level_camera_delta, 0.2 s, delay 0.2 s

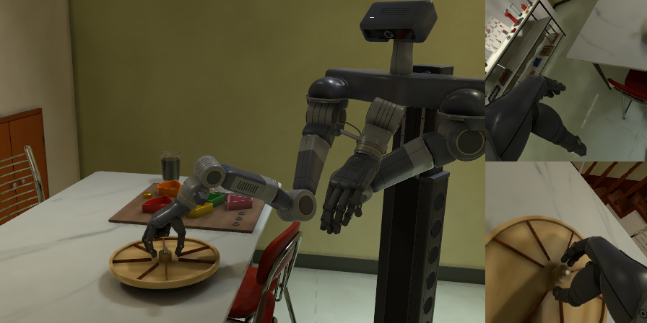R -193 558 1251, -1 100 0, -99 -1 -13, 45, tips 15 17 124, 24 76 125, 7 77 126, -10 41 64, -21 39 58. L 215 384 1033, 0 100 0, 71 0 71, 96, tips 15 12 123, 21 -106 124, 4 -106 125, -12 -107 122, -28 -104 102. Base. Camera 627, 0 25 97, 100 -1 0

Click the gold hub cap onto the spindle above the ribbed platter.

R493474525500503500499t500500500i500500500m500499499r500499501l500500501 L500500500 B500500500
